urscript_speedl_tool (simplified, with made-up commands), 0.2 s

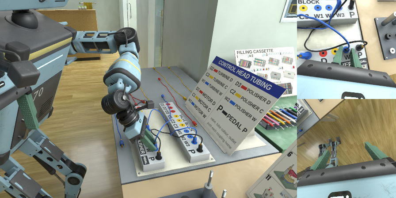R -228 213 241, 0 100 0, -8 0 -100, 110. L 19 465 528, 59 80 -7, -11 0 -99, 23. Base. Camera 525, 0 47 88, 100 -1 0

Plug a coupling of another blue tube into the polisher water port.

right: speedl(in_tool([0.000, 0.000, 0.000, 0.00, 0.00, 0.00]), a=5)
right: rq_move(0)
left: speedl(in_tool([0.002, 0.000, -0.004, 0.00, 0.00, 0.00]), a=5)
left: rq_move(187)
set_base([0.000, 0.000, 0.00])
